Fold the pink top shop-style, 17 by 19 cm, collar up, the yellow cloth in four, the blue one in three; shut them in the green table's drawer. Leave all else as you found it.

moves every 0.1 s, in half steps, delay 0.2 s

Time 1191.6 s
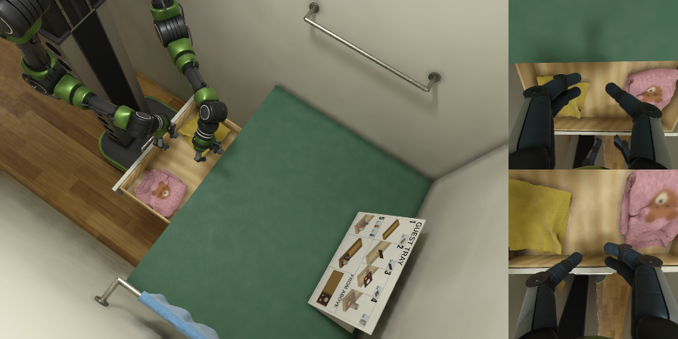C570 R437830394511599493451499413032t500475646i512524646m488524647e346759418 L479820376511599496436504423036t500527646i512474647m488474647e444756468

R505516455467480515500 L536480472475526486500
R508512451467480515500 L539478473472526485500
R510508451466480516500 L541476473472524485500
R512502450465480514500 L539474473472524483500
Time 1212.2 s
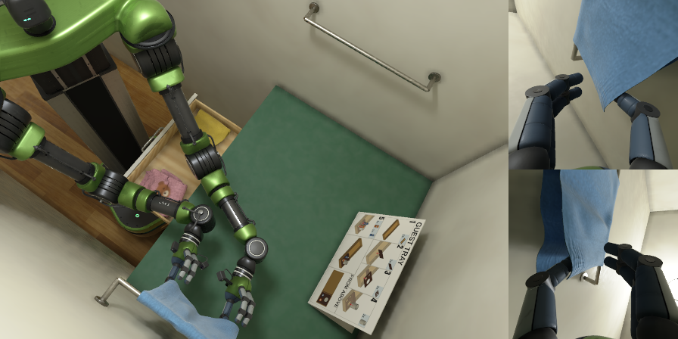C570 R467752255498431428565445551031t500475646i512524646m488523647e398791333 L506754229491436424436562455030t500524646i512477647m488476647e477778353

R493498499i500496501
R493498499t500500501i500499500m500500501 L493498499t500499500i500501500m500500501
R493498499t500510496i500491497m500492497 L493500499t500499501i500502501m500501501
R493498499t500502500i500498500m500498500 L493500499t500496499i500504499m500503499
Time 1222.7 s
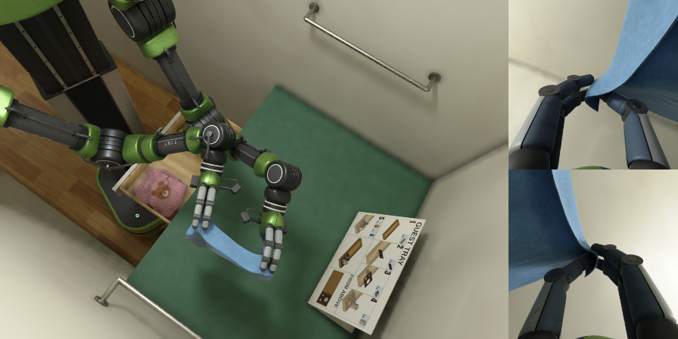C570 R482710287489470405513405529000t500497645i512505647m488503647e411744347 L522710262485466407481593469000t500505642i512493645m488494645e479751374

hold
hold
L496496502
B494503503
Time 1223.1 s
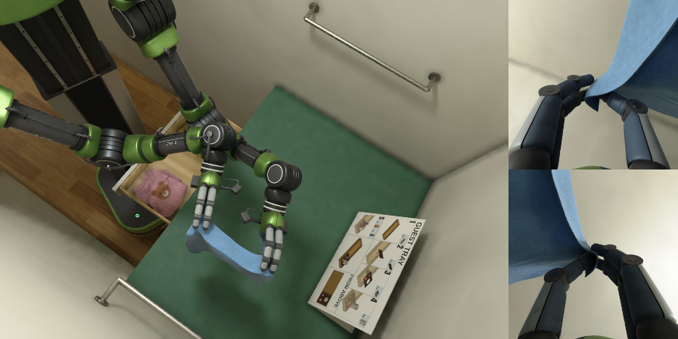C570 R482710287489470405513405529000t500497645i512505647m488503647e412744347 L522710262485466407481593469000t500505642i512493645m488494645e479751374

B483508507
B471514512
B461519517
B452523520
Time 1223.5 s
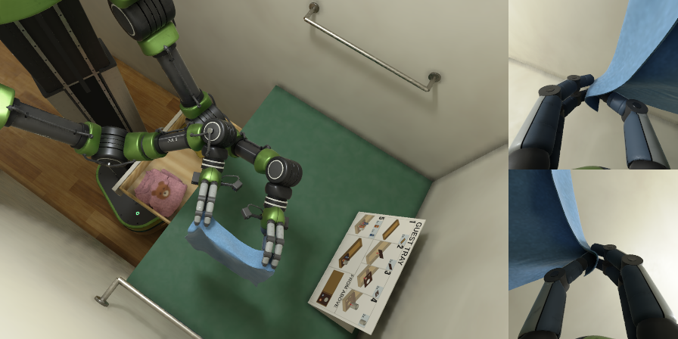C570 R483711291490470405513405528000t500497645i512505647m488503647e412744351 L524711267486467407481593470000t500505642i512493645m488494645e479751378

B447526522
B445527524
B445526524
B448524523
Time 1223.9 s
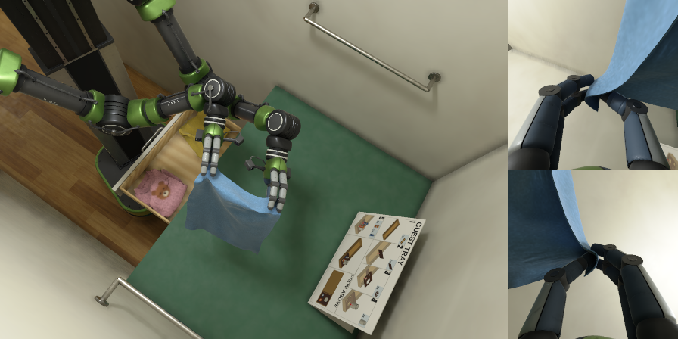C570 R486709324496469405511405530000t500497645i512505647m488503647e411744375 L528709303492466406483593468000t500505642i512493645m488494645e476752406

B453522520
B461518517
B471514513
B482509508
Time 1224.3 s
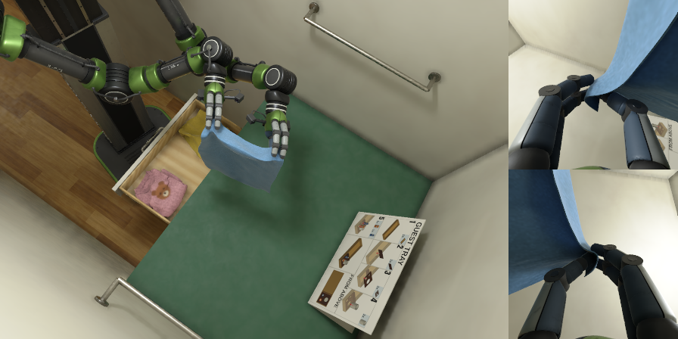C570 R487710355502470405509405531000t500497645i512505647m488503647e408744402 L530710336499466406485593467000t500505642i512493645m488494645e472751437

hold
hold
hold
hold
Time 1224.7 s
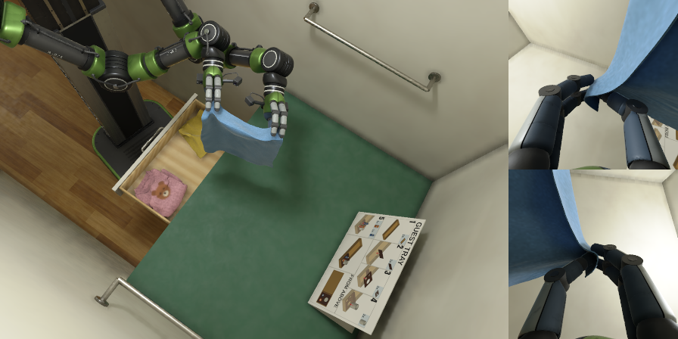C570 R486709365504469405508405531000t500497645i512505647m488503647e407744412 L530709347501466406486593466000t500505642i512493645m488494645e469751449

hold
hold
hold
hold
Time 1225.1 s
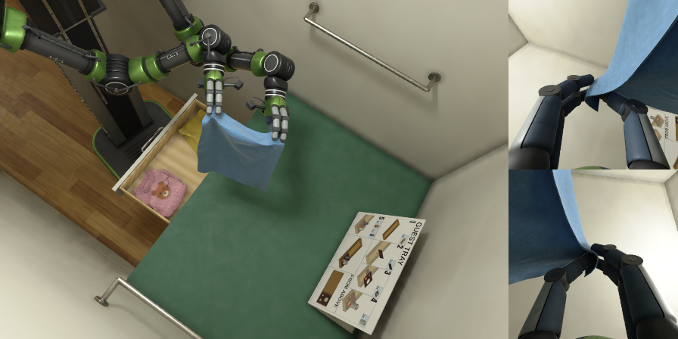C570 R487710363504470405509405530000t500497645i512505647m488503647e407744412 L530710345501466406486593467000t500505642i512493645m488494645e469751449

hold
hold
hold
hold
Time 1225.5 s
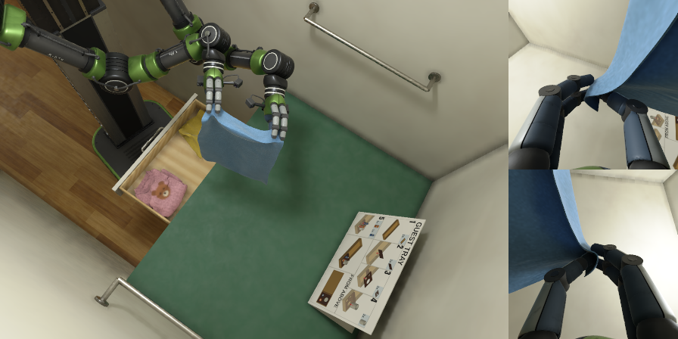C570 R487710364504470405509405531000t500497645i512505647m488503647e407744412 L530710346501466406486593467000t500505642i512493645m488494645e469751449

hold
hold
hold
hold
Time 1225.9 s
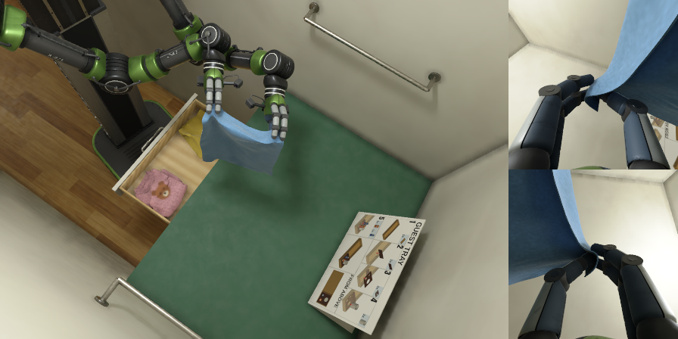C570 R487710364504470405509405531000t500497645i512505647m488503647e407744412 L530710346501466406486593467000t500505642i512493645m488494645e469751449

hold
hold
hold
hold
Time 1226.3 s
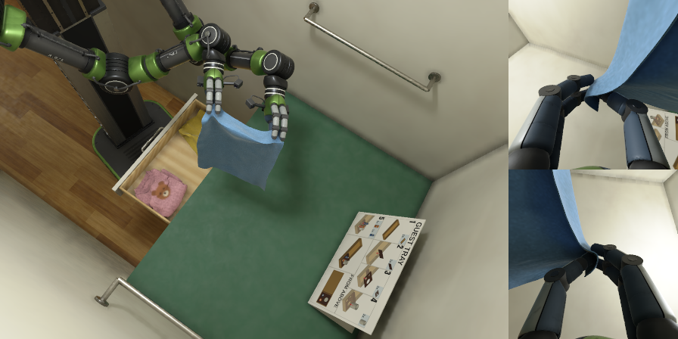C570 R487710363504470405509405531000t500497645i512505647m488503647e407744412 L530710346501466406486593467000t500505642i512493645m488494645e469751449

hold
hold
R496496500 L496496500
R496484500e502484499 L496484500e502484499
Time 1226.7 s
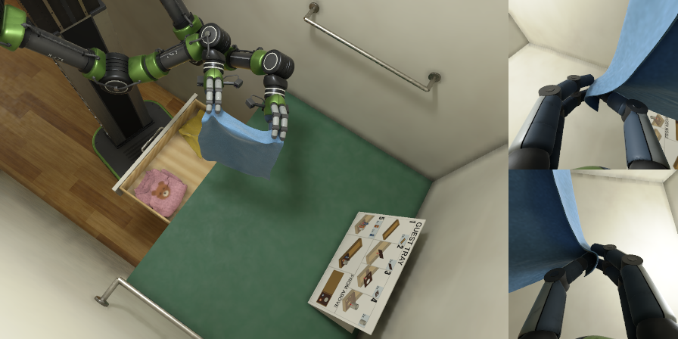C570 R487710364504470405509405531000t500497645i512505647m488503647e407744412 L530710346501466406486593467000t500505642i512493645m488494645e469751449

R496466500e502466499 L496464500e502466499
R496448500e504450498 L496446500e503450497
R496436500e506442500 L496436500e505442496
R496434500e506440500 L496434500e505442496
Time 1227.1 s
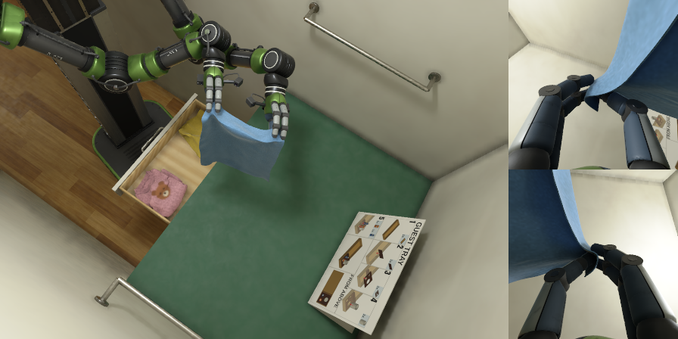C570 R487707363504470405509405531000t500497645i512505647m488503647e407742412 L530707346501466406486593467000t500505642i512493645m488494645e469749449

R496440500e504442498 L496440500e504442498
R497458499e499448498 L496456500e498448501
hold
hold
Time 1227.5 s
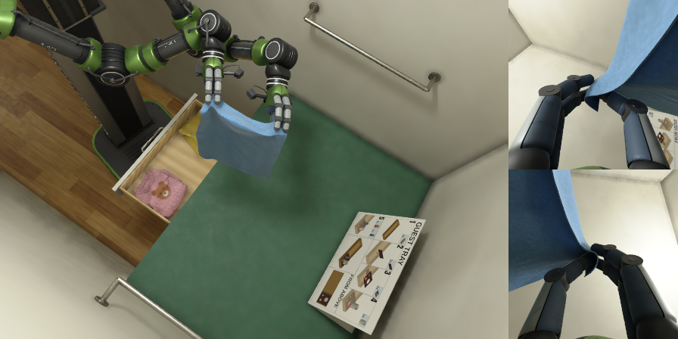C570 R487697363504470405508405531000t500497645i512505647m488503647e407733412 L530697346501466406486593467000t500505642i512493645m488494645e470740449

hold
R496496502
hold
hold
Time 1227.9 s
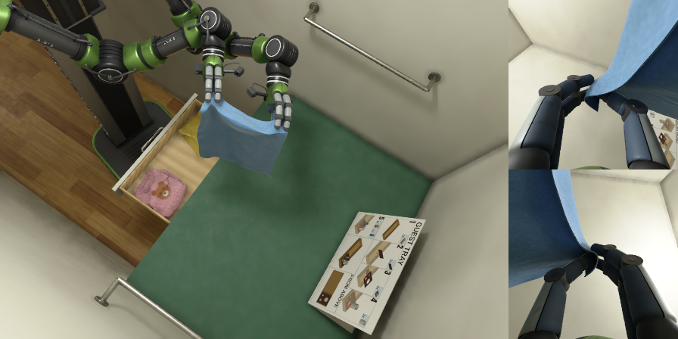C570 R487695363504470405509405531000t500497645i512505647m488503647e407729412 L530695346501466406486593467000t500505642i512493645m488494645e469736449

L496498502
hold
hold
hold
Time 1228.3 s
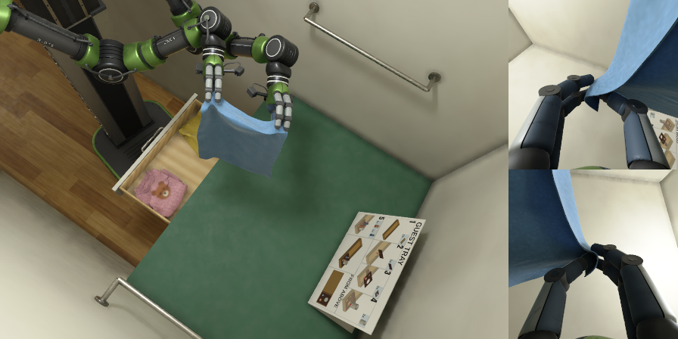C570 R487695363504470405509405531000t500497645i512505647m488503647e407729412 L530695346501466406486593467000t500505642i512493645m488494645e469736449

hold
hold
R496498500
hold
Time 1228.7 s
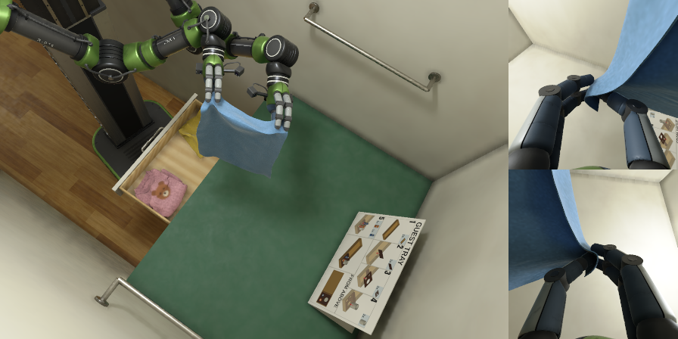C570 R487695363504470405509405531000t500497645i512505647m488503647e407729412 L530695346501466406486593467000t500505642i512493645m488494645e469736449

hold
hold
hold
hold
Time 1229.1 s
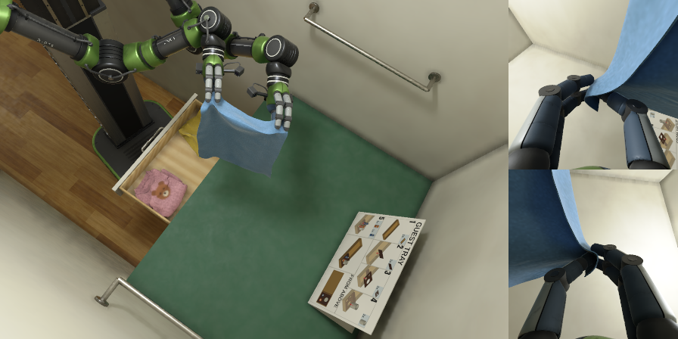C570 R487695363504470405509405531000t500497645i512505647m488503647e407729412 L530695346501466406486593467000t500505642i512493645m488494645e469736449

hold
R494500500 L496498500
R494504500 L493502499
R491508504502500499500 L489506500502502499500
R489514505504500498500 L485512500504502498500
